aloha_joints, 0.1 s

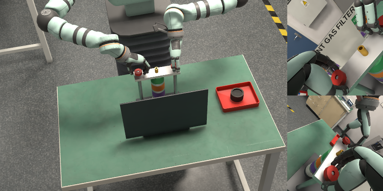R joints 77 52 -69 92 129 -69 -20, 479 -81 223, 0 -2 -100, 4 100 -2, 37, tips 13 15 104, 18 64 105, 3 64 105. L joints 74 46 -65 114 79 -101 107, 479 70 222, 0 0 -100, -99 11 0, 36, tips 13 -15 104, 18 -63 105, 3 -64 106. Torso joints 341. Base. Camera 1727 -168 1479, -66 5 -75, 17 98 -8
[1.291, 0.799, -1.142, 1.983, 1.382, -1.759, 1.873, 0.44, 0.013, -0.015, 0.104, 0.018, -0.063, 0.105, 0.003, -0.064, 0.106, 1.349, 0.911, -1.211, 1.611, 2.247, -1.198, -0.354, 0.46, 0.013, 0.015, 0.104, 0.018, 0.064, 0.105, 0.003, 0.064, 0.105, 0.341, 0.000, 0.000, 0.000]

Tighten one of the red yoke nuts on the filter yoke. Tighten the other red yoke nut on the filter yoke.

[1.448, 0.694, -1.287, 1.897, 1.625, -2.108, 2.555, 0.36, 0.012, -0.020, 0.104, 0.018, -0.059, 0.105, 0.003, -0.058, 0.105, 1.362, 0.763, -1.161, 1.357, 2.566, -1.614, -0.752, 0.37, 0.013, 0.020, 0.104, 0.018, 0.059, 0.105, 0.003, 0.060, 0.105, 0.341, 0.000, 0.000, 0.000]
